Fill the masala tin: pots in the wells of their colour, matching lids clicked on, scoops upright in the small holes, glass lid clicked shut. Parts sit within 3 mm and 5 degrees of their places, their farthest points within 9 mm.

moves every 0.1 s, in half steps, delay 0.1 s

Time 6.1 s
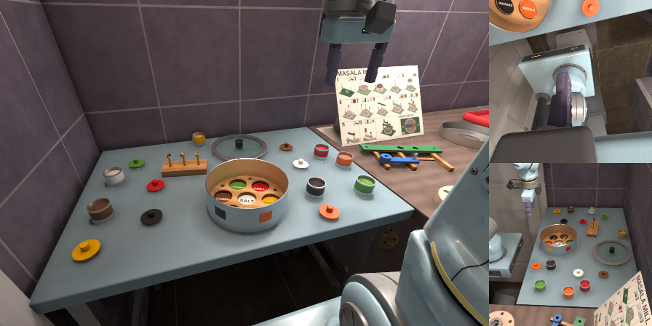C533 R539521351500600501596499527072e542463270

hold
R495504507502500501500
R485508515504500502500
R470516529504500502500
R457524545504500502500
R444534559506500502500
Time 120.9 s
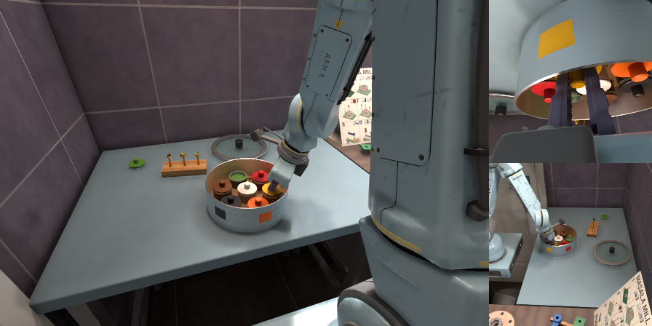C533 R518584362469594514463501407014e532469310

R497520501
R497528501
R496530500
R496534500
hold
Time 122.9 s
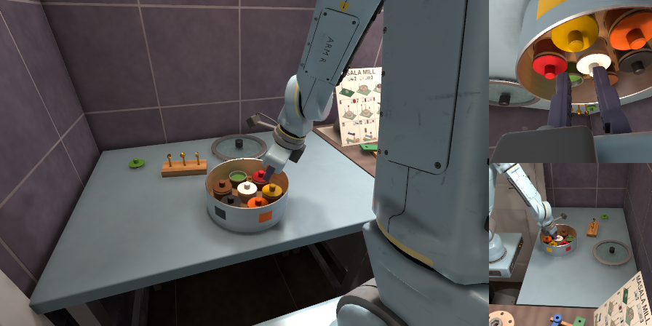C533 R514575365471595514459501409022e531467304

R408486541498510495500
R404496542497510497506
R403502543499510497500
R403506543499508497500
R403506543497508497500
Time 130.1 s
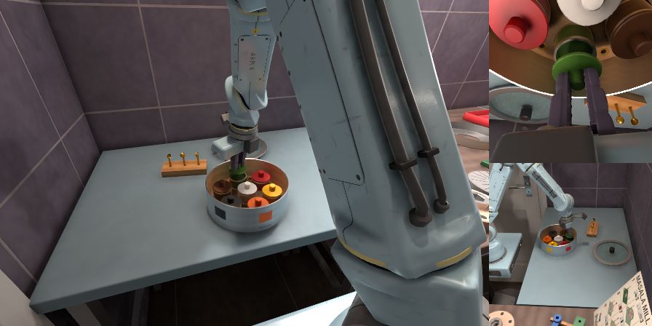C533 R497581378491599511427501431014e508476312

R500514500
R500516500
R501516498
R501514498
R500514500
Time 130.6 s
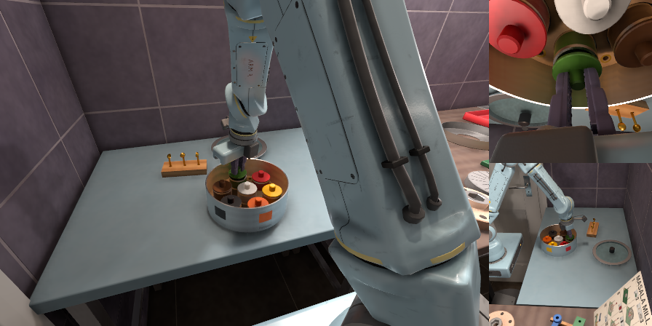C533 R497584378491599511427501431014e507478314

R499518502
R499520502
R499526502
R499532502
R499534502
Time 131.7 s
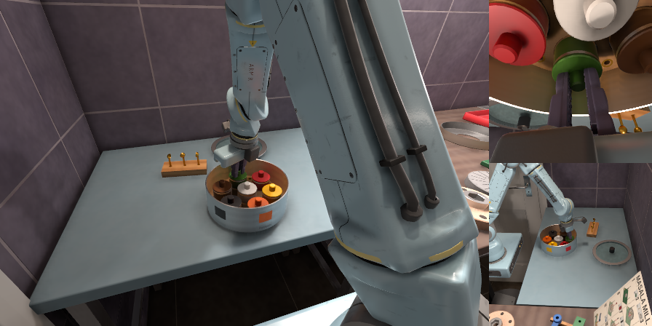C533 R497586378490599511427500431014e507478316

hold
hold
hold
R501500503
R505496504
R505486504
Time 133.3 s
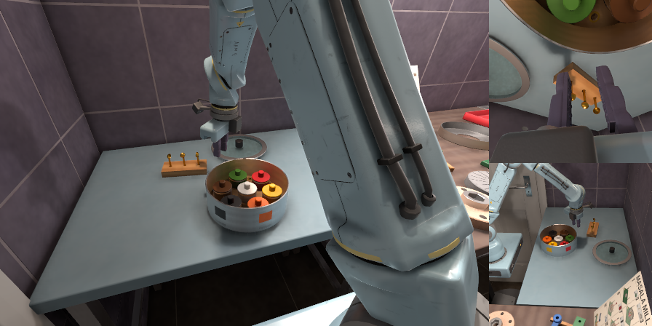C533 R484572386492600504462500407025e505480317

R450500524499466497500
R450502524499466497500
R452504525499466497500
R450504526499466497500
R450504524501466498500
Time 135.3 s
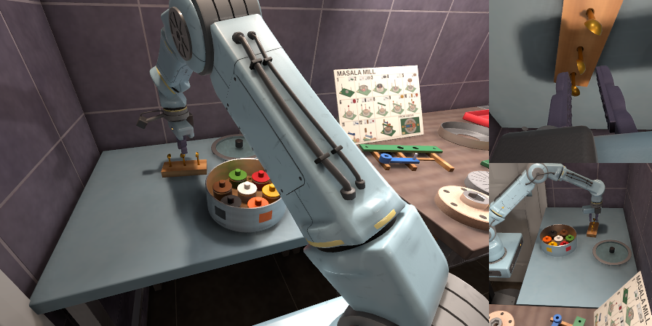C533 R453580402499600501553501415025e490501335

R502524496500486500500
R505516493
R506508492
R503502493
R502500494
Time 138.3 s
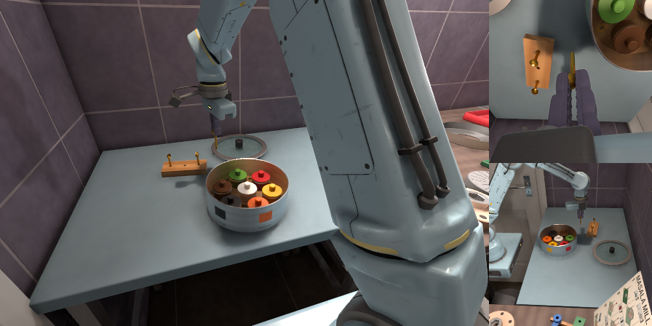C533 R481561388499600502552502415005e510478318

R602506459498508499500
R602514459500508500500
R598524459500508500500
R590536462498508499500
R572552468499508497500
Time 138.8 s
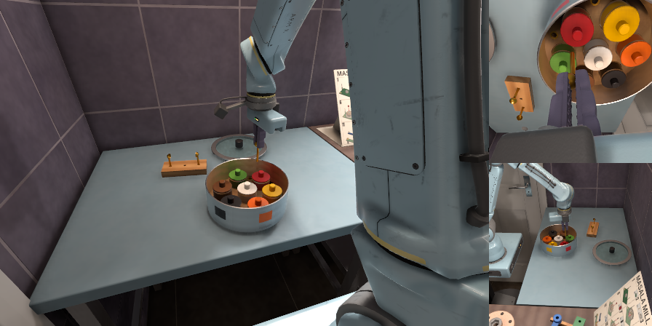C533 R512565376499600501545502411005e524470308

R551560478501508498500
R526552489500506500500
R511536496500504500500
R503518499
R500506500
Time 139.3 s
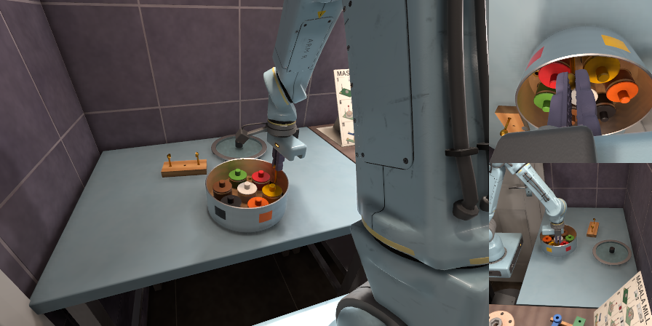C533 R521577372500600501540501408005e526471311

hold
hold
R500500500
R502504501
R503508499
R503510499
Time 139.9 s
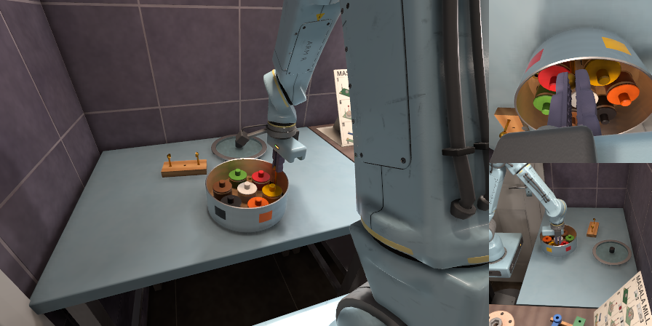C533 R521578372500600501540501408005e525471312

R500510500
R500510500
R500510500
R500510500
R500512500
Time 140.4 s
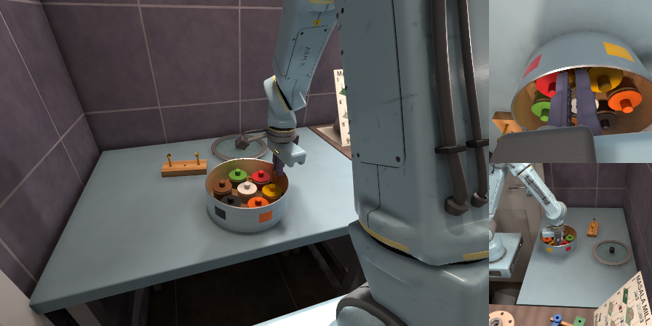C533 R522581372500600501540501408005e525472314

R500512500
R500510500
R501510498
R501510498
R500512500
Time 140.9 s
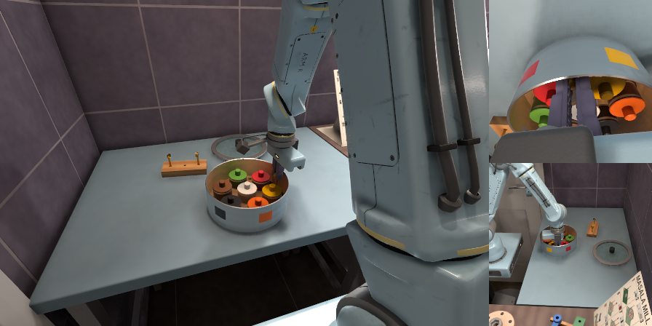C533 R522585371500600501540501408005e524473316

R499510502
R500506500
hold
hold
R500502500498500499510
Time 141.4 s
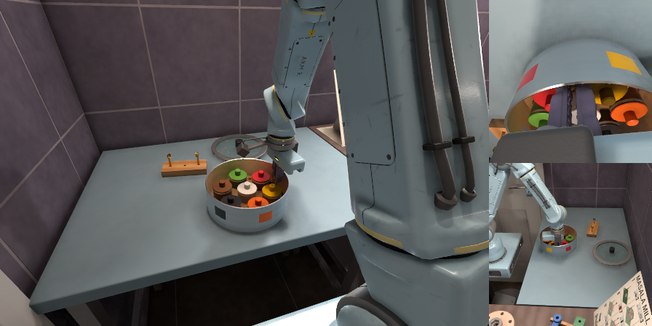C533 R522586371500600502540502408005e524474317

R500502500500500500508
R500502500500500500500
hold
R499498502
R498496506
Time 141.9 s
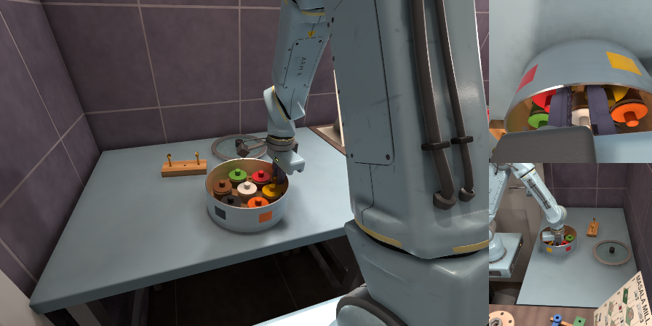C533 R522586371500600501540501408014e524474318

hold
hold
hold
hold
hold
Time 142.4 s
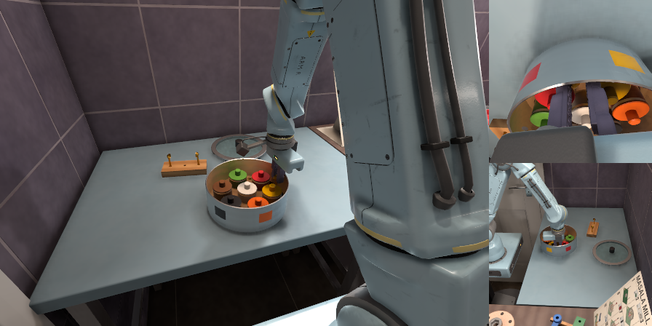C533 R521586372500600501540501408014e523474318

R498498499
R496488498
R494476499
R496470500
R497470501500498500500
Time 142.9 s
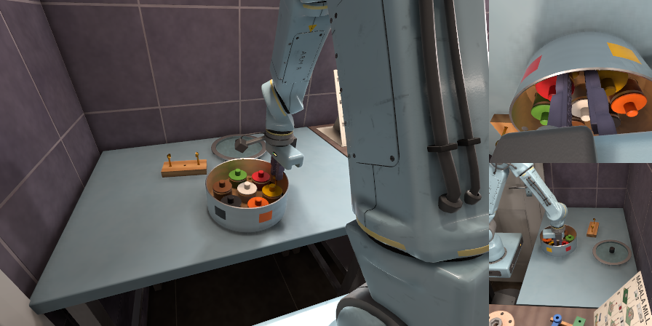C533 R520582372500600501540501408014e524473316

R489468506500488500500
R472466514500476500500
R447474527500470500500
R428486537500470500511
R415494542500470500500
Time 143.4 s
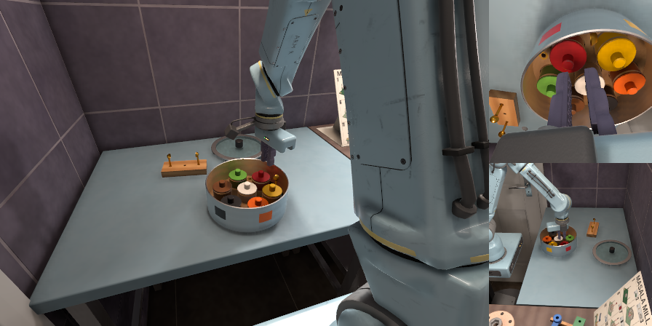C533 R512574376500600501556501417014e524472313

R412498543500472500500
R411498545500472500500
R411500545500472500500
R409498544499470502500
R411500545499472502500
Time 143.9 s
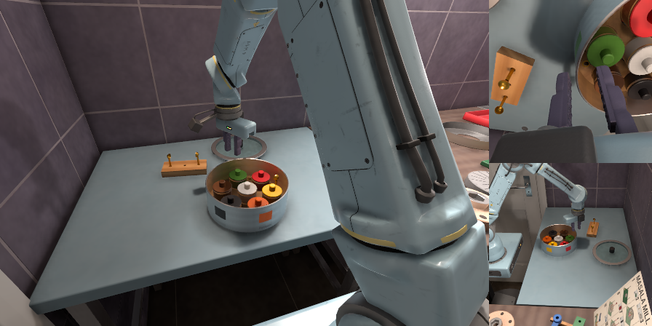C533 R487573388500600500576500436025e513479322

R414500544502472501500
R415504542502472501500
R423510537500470500500
R441520531500472500500
R462524518499478502500
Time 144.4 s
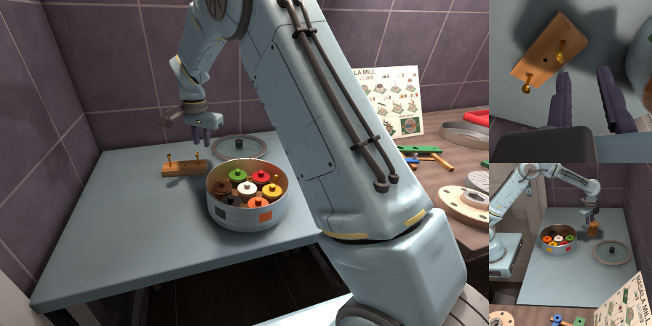C533 R465575399500600500591500459025e502491333

R483524508501484503500
R497514503502490501500
hold
hold
hold
R500506500
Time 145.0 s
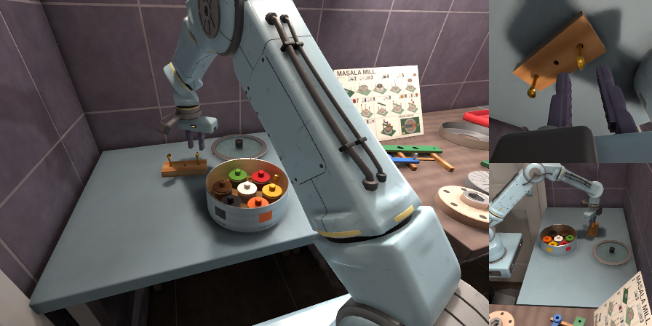C533 R462579401500600501595500469025e499496337

R500514500500496500500
R500522500500494500500
R501524498500496500500
R503522497500498500500
R507518499
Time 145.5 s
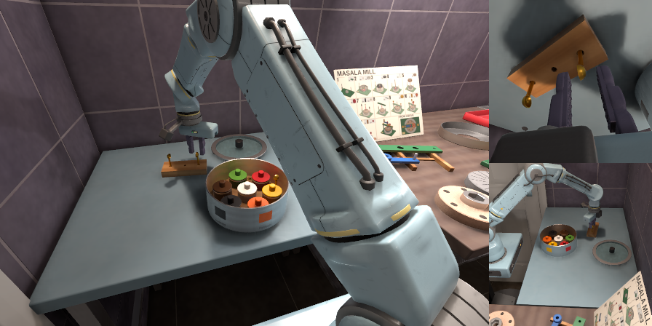C533 R462583401500600500596500471025e499497338

R510510498
R508502497
hold
hold
R500500500500500500490
hold
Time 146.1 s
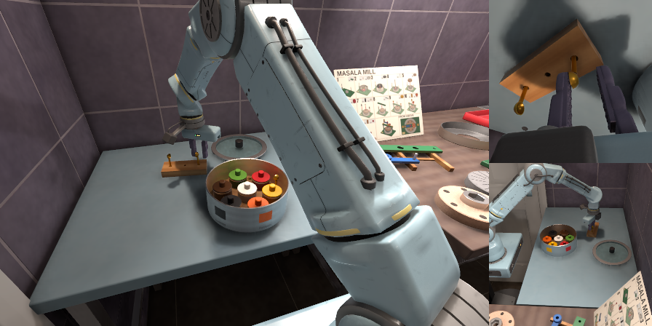C533 R464585401500600501596500472025e500497338

R503500499
hold
hold
hold
R500500500500500500485
hold
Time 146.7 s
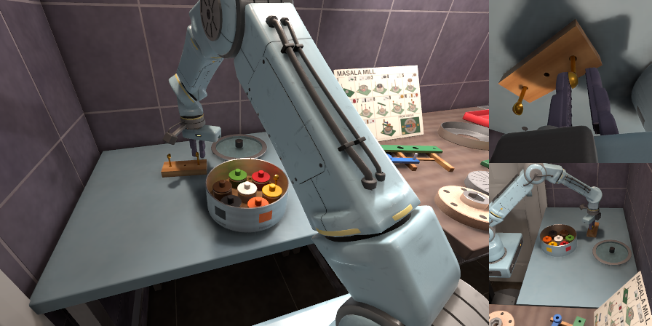C533 R464585401500600501596500472015e500497338

hold
hold
hold
hold
R500498500
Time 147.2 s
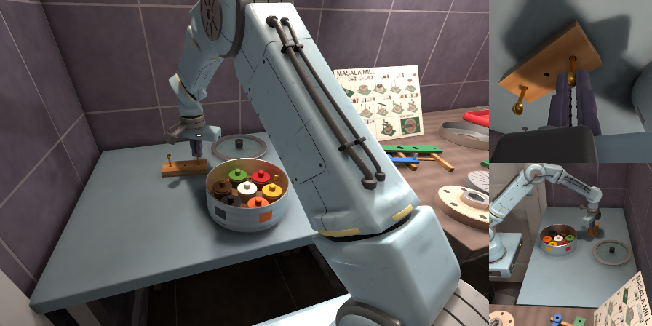C533 R464585401500600501596500472005e500497338

R500486500
R500468500
R503448499500498500500
R508434497500496500500
R532430487500494500500
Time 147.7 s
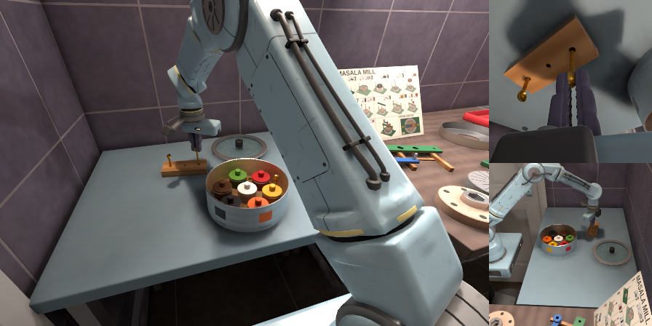C533 R464580400500600501596501472005e501494336

R559438475500492500500
R581450467500492500500
R593462461498492499500
R599476457498492499500
R598488459500492500500
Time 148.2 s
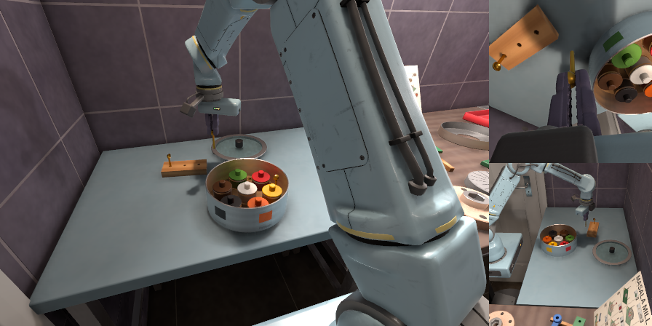C533 R481563393499600501598501479005e514481325

R590512462500492500500
R575534467500492500500
R548554479500492500500
R526564489498494499500
R511558496
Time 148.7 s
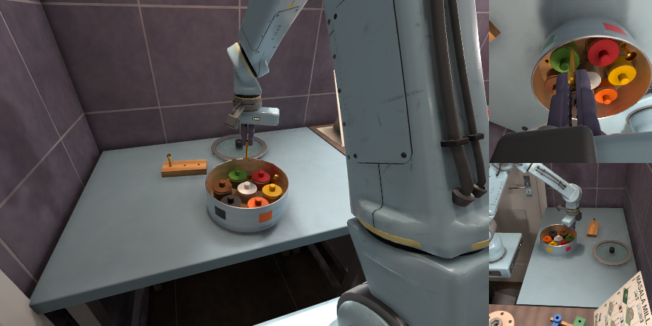C533 R502567384499600501599501486005e524475319

R503542497
R500520500
hold
hold
hold
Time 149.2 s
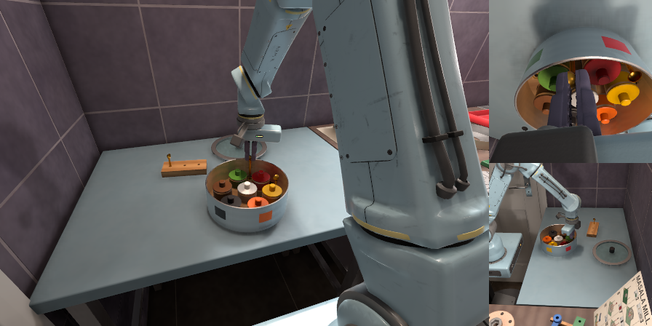C533 R504578384499600500599501488005e523477323

hold
R501502498503500499500
R503504499503500497500
R501508498
R500510500
R500512500
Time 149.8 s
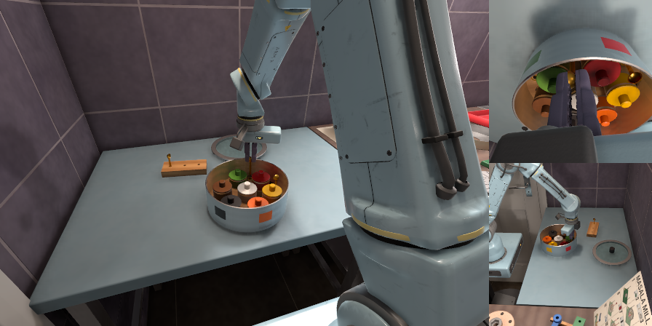C533 R504579383501600501599500488005e523477323

R502510501
R500510500
R500512500
R500512500
R500512500
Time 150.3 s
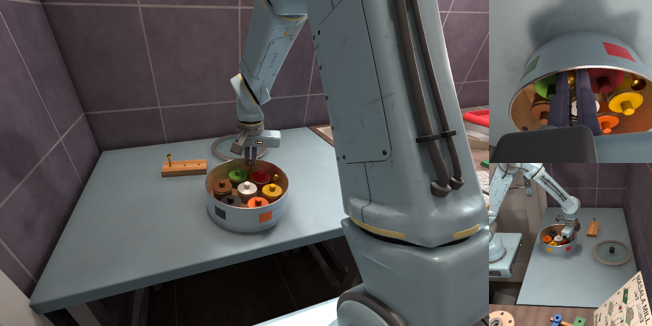C533 R504582383501600501599500488005e522478324

R500510500
R500510500
R500510500
R500510500
R500506500
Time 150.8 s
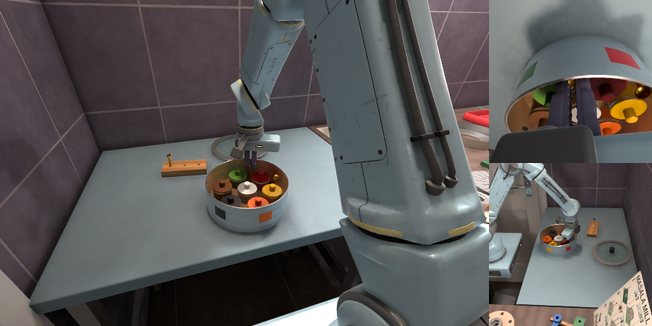C533 R504585383501600501599500488005e522479326

hold
hold
R500500500500500500510
R500500500500500500508
hold
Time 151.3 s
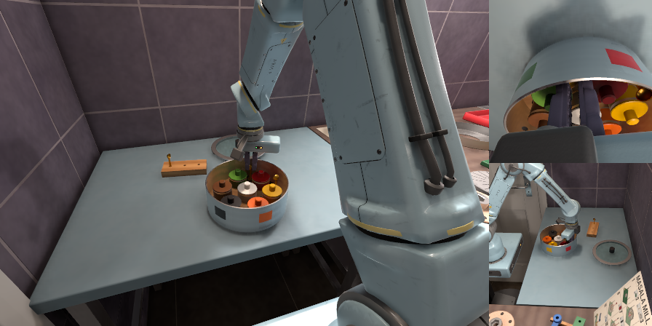C533 R504586383501600501599500488008e521479326

hold
hold
R496498500
R493498501
hold
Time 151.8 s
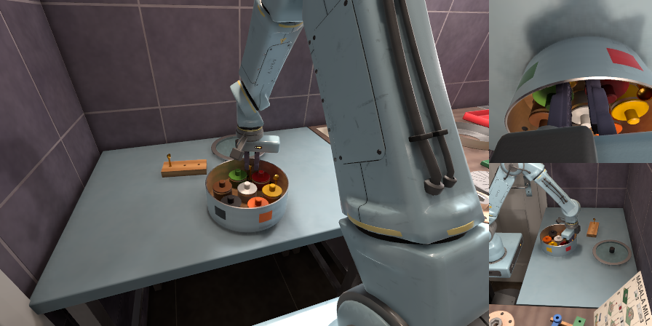C533 R504586383501600501599500488014e521479326

R500500500
hold
hold
R501488498
R500474496
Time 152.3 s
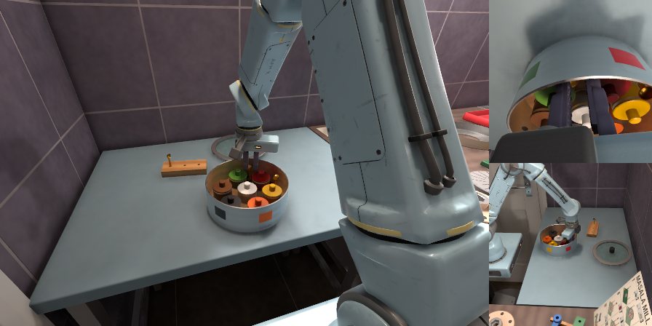C533 R503585383501600501599500488014e521479326

R500468496
R496466500
R478466506
R454466511500502500511
R428476517
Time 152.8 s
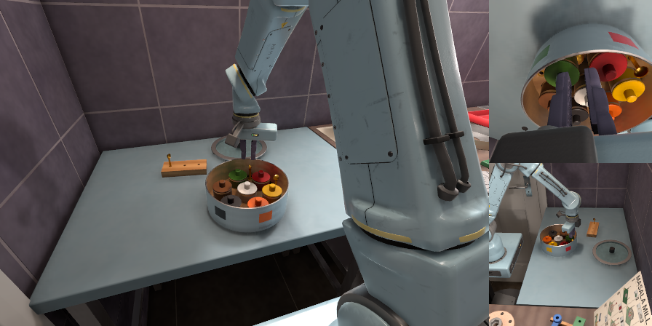C533 R500576384501600501599500487014e522477322

R408488522500504500500
R394498524
R393500526499502502500
R393500526499502502500
R391498527500502500500
